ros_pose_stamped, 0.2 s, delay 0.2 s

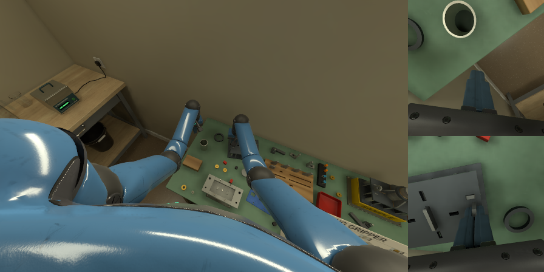R 590 -41 86, 0 1 -100, -11 99 1, 6. L 592 216 119, 1 0 -100, -50 86 0, 0. Base. Camera 97 18 902, 51 14 -85, 27 -96 0
right_pose: {position: {x: 0.5895, y: -0.0413, z: 0.0857}, orientation: {x: 0.056, y: -0.998, z: -0.003, w: 0.001}}
right_gripper: {position: 0.0056}
left_pose: {position: {x: 0.5918, y: 0.2160, z: 0.1186}, orientation: {x: -0.261, y: 0.965, z: 0.000, w: 0.003}}
left_gripper: {position: 0.0000}
base: {forward: 0.0000, left: 0.0000, turn_left: 0.000}

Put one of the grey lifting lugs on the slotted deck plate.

right_pose: {position: {x: 0.5891, y: -0.0417, z: 0.0854}, orientation: {x: 0.055, y: -0.998, z: -0.003, w: 0.001}}
right_gripper: {position: 0.0176}
base: {forward: 0.0000, left: 0.0002, turn_left: 0.000}
